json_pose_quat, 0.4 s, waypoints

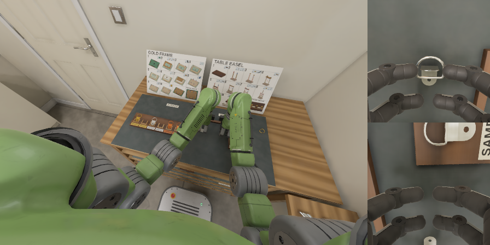R 513 -121 873, 0 0 -100, -100 0 0, 8, tips 18 -12 131, 18 12 131, -18 12 130, -18 -12 130. L 512 6 869, 0 1 -100, 100 -2 0, 25, tips 18 22 131, 18 -19 131, -18 -13 128, -18 13 128. Base. Camera 102 17 1509, 54 14 -83, 25 -97 0
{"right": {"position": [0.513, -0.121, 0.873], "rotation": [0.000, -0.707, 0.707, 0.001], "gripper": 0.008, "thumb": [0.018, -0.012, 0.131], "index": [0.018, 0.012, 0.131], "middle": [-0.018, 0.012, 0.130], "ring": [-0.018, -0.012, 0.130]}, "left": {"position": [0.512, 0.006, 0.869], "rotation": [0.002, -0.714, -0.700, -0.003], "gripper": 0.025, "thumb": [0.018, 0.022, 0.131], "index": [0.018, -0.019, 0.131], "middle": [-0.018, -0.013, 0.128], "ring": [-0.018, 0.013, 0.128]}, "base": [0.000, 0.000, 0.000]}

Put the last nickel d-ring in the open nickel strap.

{"right": {"rotation": [0.000, -0.707, 0.707, 0.000], "middle": [-0.018, 0.012, 0.131], "ring": [-0.018, -0.012, 0.131]}, "left": {"position": [0.512, 0.003, 0.847], "gripper": 0.011, "thumb": [0.018, 0.018, 0.129], "index": [0.018, -0.012, 0.128], "middle": [-0.018, -0.012, 0.128], "ring": [-0.018, 0.012, 0.128]}, "base": [-0.001, -0.001, 0.000]}
